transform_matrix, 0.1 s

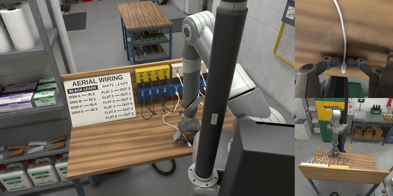R 383 207 5, 0 0 -100, 47 -88 0, 17, tips 0 -21 158, 30 125 157, 0 19 160, -30 125 157. Base. Camera -484 219 944, 78 18 -59, 20 -98 -4
matrix: 0.882 0.471 0.003 0.383 0.471 -0.882 -0.001 0.207 0.002 0.003 -1.000 0.005; gripper: 0.017; thumb: 0.000 -0.021 0.158; index: 0.030 0.125 0.157; middle: 0.000 0.019 0.160; ring: -0.030 0.125 0.157
base: 0.000 0.000 0.000

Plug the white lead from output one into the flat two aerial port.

matrix: 0.882 0.471 0.003 0.383 0.471 -0.882 -0.001 0.206 0.002 0.002 -1.000 0.005; gripper: 0.016; thumb: 0.000 -0.019 0.158; middle: 0.000 0.017 0.160; ring: -0.030 0.125 0.156
base: 0.000 0.000 -0.001
